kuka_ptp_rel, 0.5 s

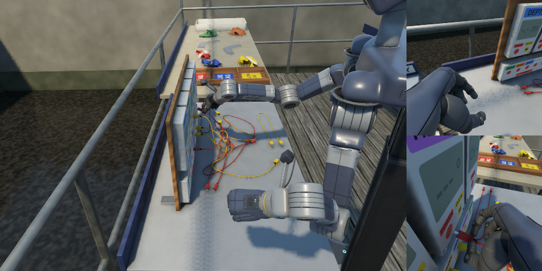R joints 0 58 -48 60 -7 -88 116, 696 -92 181, 51 16 -85, 35 -93 4, 3, tips 19 33 108, 22 55 110, 7 46 63, -10 43 56, -22 42 51. L joints 91 34 -13 101 72 -116 -2, 298 463 244, 23 -57 -79, -94 -34 -3, 15, tips 15 -26 124, 15 -68 126, 7 -43 74, -10 -40 66, -22 -39 59. Torso joints 613. Base. Camera 125 1006 809, 40 -75 -53, -89 -45 -3

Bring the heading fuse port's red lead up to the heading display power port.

R: PTP_REL {A1 -1.45, A2 1.71, A3 0.67, A4 -3.21, A5 0.39, A6 1.13, A7 -0.03}
R: GRIP(0.0)
R: SET_thumb({thumb_x 1.6, thumb_y 2.1, thumb_z -1.3})
R: SET_index({index_x 1.1, index_y -2.4, index_z -2.0})
L: PTP_REL {A1 -0.01, A2 0.01, A3 -0.01, A4 -0.06, A5 -0.03, A6 0.03, A7 -0.03}
L: GRIP(14.7)
